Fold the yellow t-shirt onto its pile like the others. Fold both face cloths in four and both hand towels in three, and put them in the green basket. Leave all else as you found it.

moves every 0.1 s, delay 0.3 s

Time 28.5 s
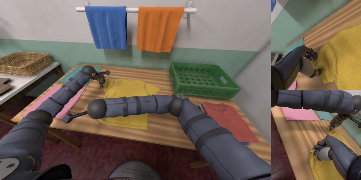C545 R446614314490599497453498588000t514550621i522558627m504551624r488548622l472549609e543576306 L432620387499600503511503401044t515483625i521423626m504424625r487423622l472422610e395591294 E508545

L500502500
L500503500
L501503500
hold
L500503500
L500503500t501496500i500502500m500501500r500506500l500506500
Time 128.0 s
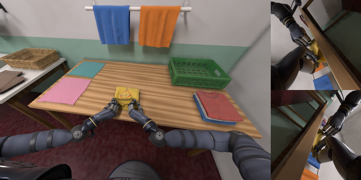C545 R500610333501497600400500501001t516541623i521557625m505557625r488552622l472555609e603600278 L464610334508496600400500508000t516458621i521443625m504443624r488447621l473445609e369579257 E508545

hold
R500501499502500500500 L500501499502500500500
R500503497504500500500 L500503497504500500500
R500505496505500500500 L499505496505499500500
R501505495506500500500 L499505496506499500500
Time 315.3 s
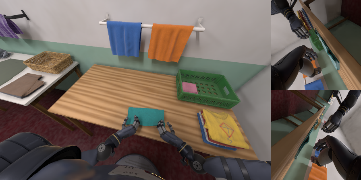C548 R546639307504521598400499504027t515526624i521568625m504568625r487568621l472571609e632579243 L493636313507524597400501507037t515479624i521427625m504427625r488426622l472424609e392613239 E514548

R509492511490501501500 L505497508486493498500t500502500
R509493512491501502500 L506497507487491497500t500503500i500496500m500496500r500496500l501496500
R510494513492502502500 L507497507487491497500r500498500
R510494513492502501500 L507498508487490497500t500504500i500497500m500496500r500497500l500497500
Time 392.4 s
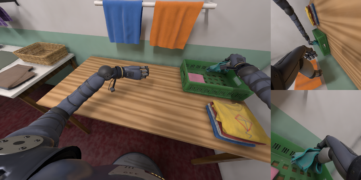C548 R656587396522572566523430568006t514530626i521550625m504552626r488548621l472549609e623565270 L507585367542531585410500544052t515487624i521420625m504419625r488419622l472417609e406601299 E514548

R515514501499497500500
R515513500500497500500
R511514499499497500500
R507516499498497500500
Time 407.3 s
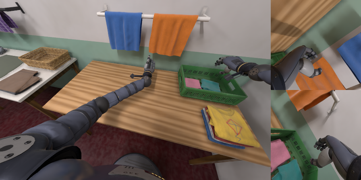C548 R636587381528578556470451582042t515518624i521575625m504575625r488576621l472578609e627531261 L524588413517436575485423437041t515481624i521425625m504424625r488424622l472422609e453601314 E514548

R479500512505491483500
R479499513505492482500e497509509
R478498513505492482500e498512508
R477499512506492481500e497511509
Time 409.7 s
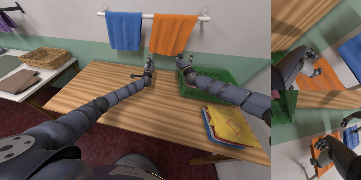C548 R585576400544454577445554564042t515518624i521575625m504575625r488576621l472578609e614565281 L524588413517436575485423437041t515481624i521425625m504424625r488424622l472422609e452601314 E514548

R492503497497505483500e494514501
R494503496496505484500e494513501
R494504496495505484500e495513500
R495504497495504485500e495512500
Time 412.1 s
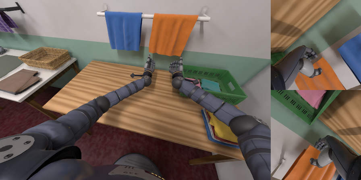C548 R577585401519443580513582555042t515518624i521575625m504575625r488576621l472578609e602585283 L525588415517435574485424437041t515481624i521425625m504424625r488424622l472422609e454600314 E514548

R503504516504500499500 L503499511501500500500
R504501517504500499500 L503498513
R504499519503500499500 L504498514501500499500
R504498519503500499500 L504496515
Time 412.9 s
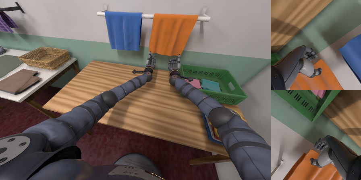C548 R579587416517434573515575565041t515519624i521575625m504575625r488576621l472577609e587585292 L527586426517433573485426435041t515481624i521425625m504424625r488425622l472422609e465592318 E514548

R500490500t500499500i500501500r500498500l500498500 L500490500t500501500m500501500
R500495500t500499500i500499500r500499500l501500500
Ri500499500m500499500 Lm500501500
Ri500499500l500501500 Li500499500
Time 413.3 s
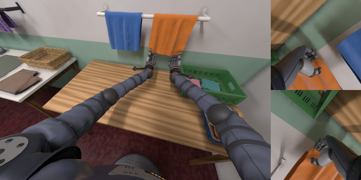C548 R580582417517433572515574565036t515522624i521573625m504574625r488574621l472575609e587583293 L528581428517433573485426435036t515478624i521427625m504426625r488426622l472424609e465590319 E514548

hold
hold
hold
hold
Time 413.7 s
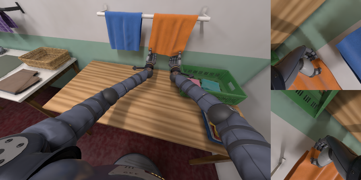C548 R580582417517433572515574565037t515521624i521573625m504573625r488573621l472576609e587583293 L528581428517433573485426435037t515479624i521427625m504427625r488427622l472424609e465589319 E514548

hold
hold
hold
hold
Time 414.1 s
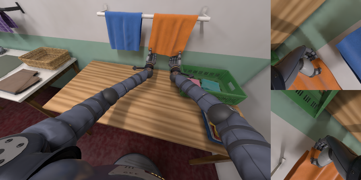C548 R580582417517433572515574565037t515521624i521573625m504573625r488573621l472576609e587583293 L528581428517433573485426435037t515479624i521427625m504427625r488427622l472424609e465589319 E514548

hold
hold
hold
R500499500503500499500i500501500m500501500r500501500 L499499500503500499500
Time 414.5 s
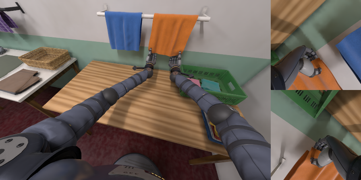C548 R580582417517433572515574565037t515521624i521573625m504573625r488573621l472576609e587583293 L528581428517433573485426435037t515479624i521427625m504427625r488427622l472424609e465589319 E514548

R500498501506500498500t500499500 L500499501506499499500t500501500m500499500r500499500l500499500
R500499502509500498500 L501500501509499498500
R500499502511500497500 L500499501511500497500
R500499501509500497500 L500500501510501498500
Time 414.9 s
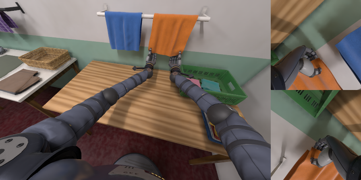C548 R580581418516430569516571568038t515521624i521573625m504573625r488574621l472576609e585584293 L528580428516430570485429432038t515480624i521427625m504427625r488426622l472424609e466589319 E514548

R500498500506500498500 L500499501507500499500
R500499500504500500500 L500498500503500499500
hold
R499500500500500500500
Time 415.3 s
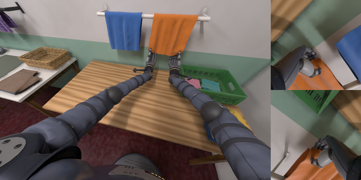C548 R580580418513421559518561577038t515520624i521574625m504574625r488574621l472576609e579583296 L528580428514420559483440422039t515480624i521427625m504426625r488426622l472423609e473585319 E514548

Rt500503500i500497500m500497500r500497500l500497500 Lt500497500i500503500m500503500r500503500l500503500e500496502
R501500499t500505500i500498500m500499500r500495500l500495500 Lt500495500m500501500r500506500l500506500
Rt501511498i500495499m500498499r500495500l500495500 Lt500497500i500502500m500502500r500502500l500503500
Rt501514497i500493499m500496499r500496500l500496500 Lt500496500i500502500r500505500l500505500
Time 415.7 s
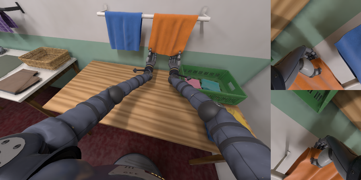C548 R580581418513420558518560578037t515521624i521573625m504573625r488573621l472575609e578583296 L528580428513420558482440422038t515480624i521427625m504427625r488426622l472424609e473584319 E514548

R500499500r500497500l500497500 Lt501492498i500505499m500503499r500505500l500505500
Rt500507499i500495500m500496500r500497500l500497500 Lt501487497i500507498m500504499
R500499500t500505499i500496499m500497500r500496500l500496500 Lt501488497i500507498m500505499r500503500l501503500
Ri500496499m500497500 L500499500i500505499
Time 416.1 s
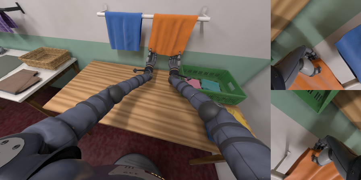C548 R580581418513420558518560578018t516534622i521566624m504569624r488568621l472570609e578583296 L528580428513420558482440422028t515474624i521431625m504429625r488433622l472431609e473584319 E514548

Rt500504499i500496499m500497500r500496500l500496500 Lt500496499i500504500m500503500r500502500l500502500e499496503
R500499500m500497500 L500499500t500497499i500503500m500503500r500503500l500503500
R500499500t500503500 Lt500497500
Rt500503500i500498500m500498500r500498500l500498500 Lt500497500i500502500m500502500r500503500l500503500
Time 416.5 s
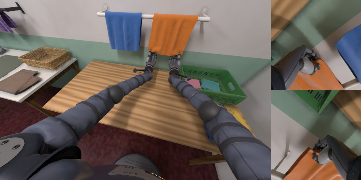C548 R580580418513420558518560578009t516539621i521561623m504565624r488563621l472565609e578583296 L528579428513420558482440422011t516462621i521439624m504434624r488436622l473434609e473583320 E514548

Ri499497500m500498500 L500499499t500497500i500503500m500502500
R500499500t500503499i499496500m500498500r500498500l500498500 Lt500496499m500503500r500502500l500502500e498496503
Rt500504499i500495499m500497500r500498500l501498500 L500499500i500504499m500503500r500502500l500502500
Rr500498500l501498500 Lt500495499i500504499m500503500r500503500l500503500
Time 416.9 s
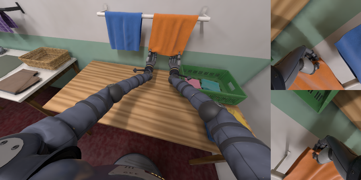C548 R580580418513420558518560578006t516540621i521561624m504562624r488561621l472562609e578583296 L528579428513420558482440422007t516460621i521440624m504436624r488439622l472437609e472583320 E514548

Rt501505499r500498500l500498500 Lm500503499
Rt501506499i500495499m500498500r499498500l500498500 Li500504499m500503499
Lt500495498i499505499m500504499r500502500l500501500
Rt500506498i499494499r500498500l500498500 Ll500501500
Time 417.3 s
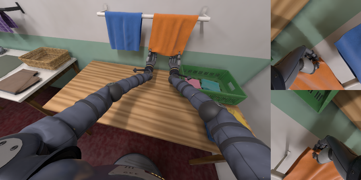C548 R580580418513420558518560578004t516541622i521560624m504560624r488558621l473560609e578583296 L528579428513420558482440422004t516459622i521441624m504438625r488442622l472440609e472582321 E514548

Rt500507497i499493498m500498499r500498500l500498500 Lt500494498i500506498
Rr500498500l500498500 Ll500501500
Ri500493498
Rm500498500 Lm501503499l500501500
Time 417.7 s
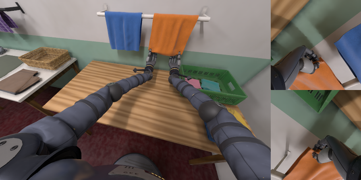C548 R580580418513420558518560578003t516541622i521560625m504558624r487556621l472558609e578583296 L528579428513420558482440422003t516459622i521442625m504439625r488444622l472442609e472582321 E514548

Lr500501500
hold
hold
Rt501508498i499493498r500499500
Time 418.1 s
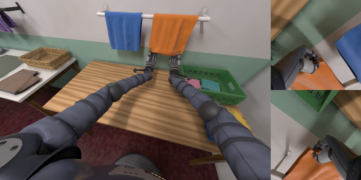C548 R580580418513420558518560578002t516540622i521559625m504557624r487555621l472557609e578583296 L528579428513420558482440422003t517459622i522442625m504440625r488444622l472443609e472582321 E514548

R499499496499500500500 L499500497499500500500
R497499490498500500500l500499500 L498499492498500500500
R496498482496500501500t501509497i500492498m500498500r500499500 L496498484496500501500
R494495474494500502500m500498499l500499500 L494496477495500501500e461511504
R493493470494500501500t501509497i500491497m500497499l500499500 L492494473494500501500
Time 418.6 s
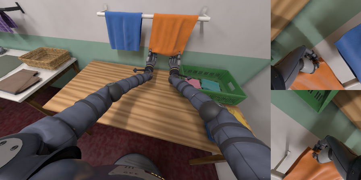C548 R580580417513421559518561577002t516541623i521559625m504557624r487554621l472557609e582584294 L527579427513421559483439423003t517459622i522442625m504440625r488445622l472443609e468583321 E514548

R493493469494500501500t501510497r500499500l500499500 L493493472494500502500
R493493470493500502500 L493492473493500502500
R493491472492500502500l500499500 L493491473492500502500
R493489472492500502500i499490497r500499500 L493490472491500502500
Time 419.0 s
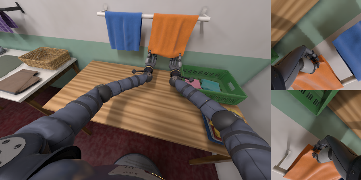C548 R577578405515426566517568572002t516541623i521559626m504556625r487553621l472555609e597589285 L525578417515426566483432428003t517459622i522442625m504439625r488445622l472443609e452588322 E514548

R493487471491500502500m500497499 L493487472491500502500
R493486472490500502500 L493485472491500503500
R493485473490500503500l500499500e516484494 L493484472490500503500
R493484473490501503500t501510496 L493483473490500502500
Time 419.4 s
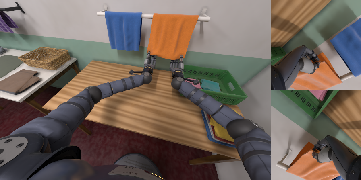C548 R574574393517436575514577562002t516541623i521559626m504557625r487552622l472554609e606587278 L522574405517436575485423438003t516459622i522442625m504439625r488445622l472443609e441588322 E514548

R494483474490501502500m501496498 L493483474490499502500
R494483474490500502500 L493484474490499502500
R494483474490500503500 L494482474491499502500
R495482475491501503500 L494482475491499502500
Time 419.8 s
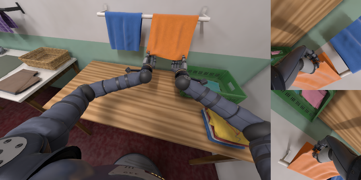C548 R571569381519450584511586549001t516542623i521559626m504557625r487552622l472554610e613581276 L519568393520450584489414451003t516459622i522442625m504439625r488445622l472443609e436585323 E514548

R494481475491501503500 L494481475490499502500
R494481475490501503500 L494481475490499502500
R495480476490501503500 L494480476490500502500
R496483480492501502500 L495482480491499502500
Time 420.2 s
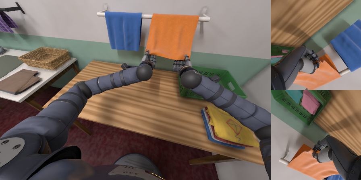C548 R569562369520463591508593536001t516542623i521560626m505556625r487552622l472553610e616575275 L517561381521463591492407464003t516459622i522442625m504439625r488445622l472443609e435581324 E514548

R497487486494501501500 L497487486494499501500
R498492492496501501500 L499493492496499500500
hold
R500499500
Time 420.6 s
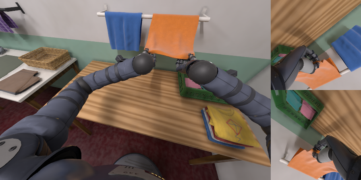C548 R567555359521477595506597523001t516542623i521560626m505556625r487552622l472553610e616569277 L514554371522477595495403477003t516459622i522442625m504439625r488445622l472443609e438576327 E514548

L500500500500500500500
hold
L499499500
hold
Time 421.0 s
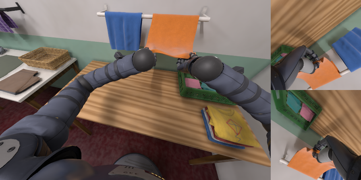C548 R566553358521479595505598520001t516542623i521560626m505556625r487552622l472553610e616568278 L514553370522479595495402480003t516459622i522442625m504439625r488445622l472443609e439575327 E514548

hold
hold
hold
hold
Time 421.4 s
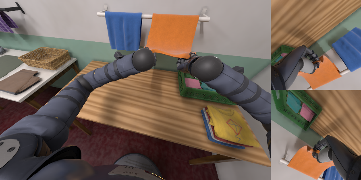C548 R567553358522479595505598520001t516542623i521560626m505556625r487552622l472553610e616568278 L514553370522479595495402480003t516459622i522442625m504439625r488445622l472443609e439575327 E514548

hold
hold
hold
hold
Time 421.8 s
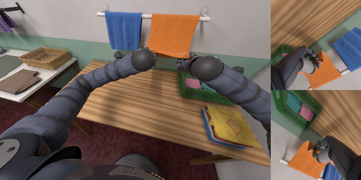C548 R567553358522479595505598520001t516542623i521560626m505556625r487552622l472553610e616568278 L514553370522479595495402480003t516459622i522442625m504439625r488445622l472443609e439575327 E514548

Rr501498499 Lt500494498m500504498
hold
hold
hold
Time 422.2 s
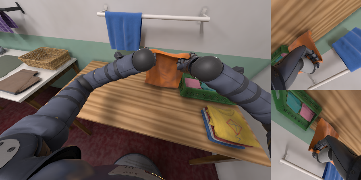C548 R567553358522479595505598520001t516542623i521560626m505556625r487552622l472553610e616568278 L514553370522479595495402480003t516459622i522442624m504439625r488445622l472443609e438575327 E514548

hold
hold
hold
hold
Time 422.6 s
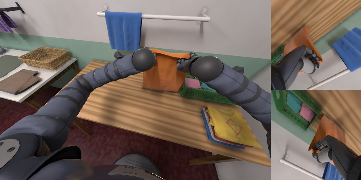C548 R567553358522479595505598520001t516542623i521560626m505556625r488551621l472553610e616568278 L514553370522479595495402480003t516459622i522442624m504439625r488445622l472443609e439575327 E514548

hold
hold
hold
hold
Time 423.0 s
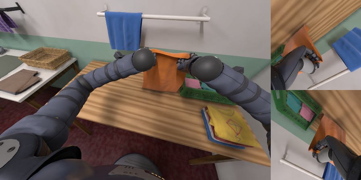C548 R567553358522479595505598520001t516542623i521560626m505556625r488551621l472553610e616568278 L514553370522479595495402480003t516459622i522442624m504439625r488445622l472443609e439575327 E514548

hold
hold
hold
hold
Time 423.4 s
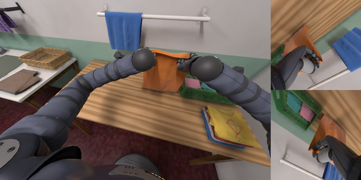C548 R567553358522479595505598520001t516542623i521560626m505556625r488551621l472553610e616568278 L514553370522479595495402480003t516459622i522442624m504439625r488445622l472443609e439575327 E514548

hold
hold
hold
hold
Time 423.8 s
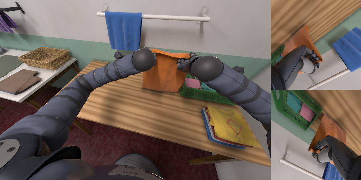C548 R567553358522479595505598520001t516542623i521560626m505556625r488551621l472553610e616568278 L514553370522479595495402480003t516459622i522442624m504439625r488445622l472443609e439575327 E514548

hold
hold
hold
hold
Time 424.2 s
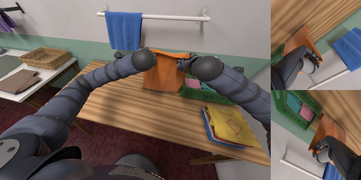C548 R567553358522479595505598520001t516542623i521560626m505556625r488551621l472553610e616568278 L514553370522479595495402480003t516459622i522442624m504439625r488445622l472443609e439575327 E514548

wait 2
R500500500 L500500500
hold
Re501498498 Le498496500
R500500500e501496497 L500501500e497494499
Re501495496 Le497495498
Re502494496 Le497495497
R500501500e502493495 Le496493497
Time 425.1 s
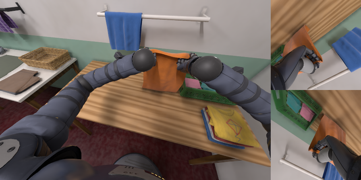C548 R567554358522479595505598520001t516542623i521560626m505556625r488551621l472553610e616568277 L514554370522479595495402480003t516459622i522442624m504439625r488445622l472443609e438575327 E514548

Re502493495 Le496493496
Re501492494 Le496492496
Re501491494 Le495491495
Re501489494 Le495490495
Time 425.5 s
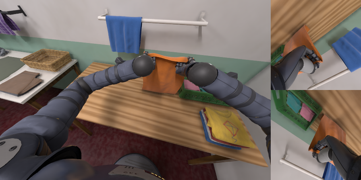C548 R567561358522479595505598520001t516542623i521560626m505556625r488551621l472553610e617571275 L514560370522479595495402480003t516459622i522442624m504439625r488445622l472443609e436578325 E514548

Re501489494 Le495490495
Re501490494 Le496490495
Re501490494 Le496490495
Re501489494 Le496489495
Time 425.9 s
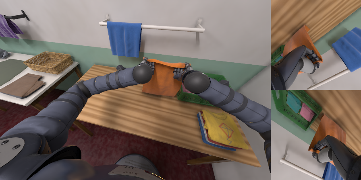C548 R567570358522479595505598520001t516542623i521560626m505556625r488551621l472553609e617575273 L514569370522479595495402480003t516459622i522442624m504439625r488445622l472443609e434582323 E514548

Re500489494 Le496489495
Re500489494 Le496489495
Re500490495 Le497490495
Re500492496 L500499500e498492496
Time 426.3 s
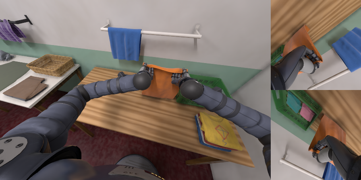C548 R567578358522479595505598520001t516542623i521560626m505556625r488551621l472553609e617580270 L514578370522479595495402480003t516459622i522442624m504439625r488445622l472443609e432587321 E514548

R500499500e500493497 Le498493497
Re500494497 Le499494498
hold
hold
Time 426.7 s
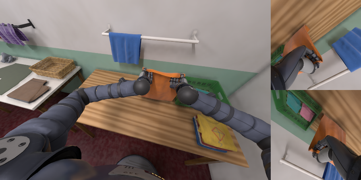C548 R567586358522479595505598520001t516542623i521560626m505556625r488551621l472553609e617583269 L514585370522479595495402480003t516459622i522442624m504439625r488445622l472443609e431590319 E514548

hold
R500498500
hold
hold
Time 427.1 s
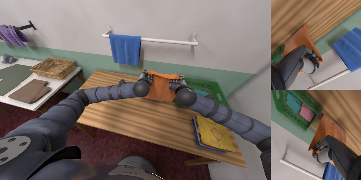C548 R567588358522479595505598520001t516542623i521560626m505556625r488551621l472553609e617584268 L514587370522479595495402480003t516459622i522442624m504439625r488445622l472443609e431591319 E514548

hold
hold
hold
hold
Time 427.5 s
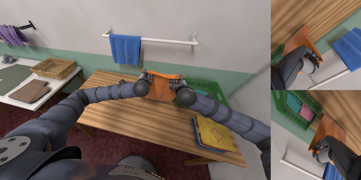C548 R567587358522479595505598520001t516542623i521560626m505556625r488551621l472553609e617584268 L514587370522479595495402480003t516459622i522442624m504439625r488445622l472443609e431591319 E514548

hold
B497500500
B488500500
B477500500
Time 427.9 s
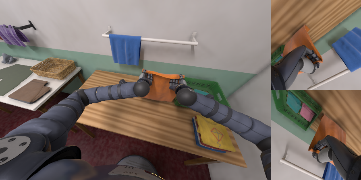C548 R567587358522479595505598520001t516542623i521560626m505556625r488551621l472553609e617584268 L514587370522479595495402480003t516459622i522442624m504439625r488445622l472443609e431591319 E514548

L499497495 B473500500
B482500500
hold
hold
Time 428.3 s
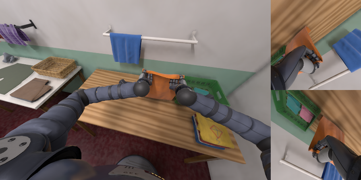C548 R567587358522479595505598520001t516542623i521560626m505556625r488551621l472553609e617584268 L514587370522479595495402480003t516459622i522442624m504439625r488445622l472443609e431591318 E514548

hold
hold
hold
hold
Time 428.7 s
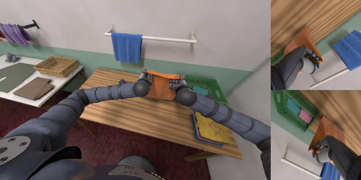C548 R567588358522480596505598520001t516542623i521560626m505556625r488551621l472553609e617584267 L514587370522480595496402480003t516459622i522442624m504439625r488445622l472443609e430591317 E514548

hold
hold
hold
hold
